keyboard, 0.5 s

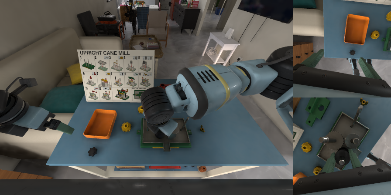R 62 408 198, 18 97 19, 70 0 -71, 41. L -311 326 159, 2 99 16, 98 1 -18, 110. Base. Head 0 48. Camera 512, 0 74 67, 100 0 0

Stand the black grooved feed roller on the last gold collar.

R> f8 x10
